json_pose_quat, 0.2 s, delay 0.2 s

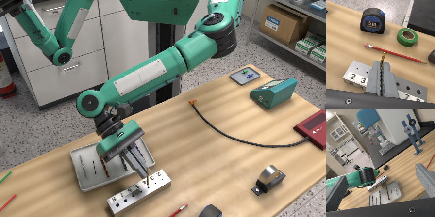R 536 -330 317, 83 56 -7, 49 -78 -39, 110. L 791 103 81, 45 72 -52, 85 -53 0, 3. Camera 1187 216 684, -72 -13 -69, -19 98 2
{"right": {"position": [0.536, -0.330, 0.317], "rotation": [0.324, -0.729, -0.070, -0.599], "gripper": 0.110}, "left": {"position": [0.791, 0.103, 0.081], "rotation": [0.237, -0.763, -0.424, -0.427], "gripper": 0.003}}

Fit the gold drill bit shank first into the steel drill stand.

{"right": {"rotation": [0.324, -0.728, -0.071, -0.600]}, "left": {"position": [0.791, 0.104, 0.076], "gripper": 0.000}}
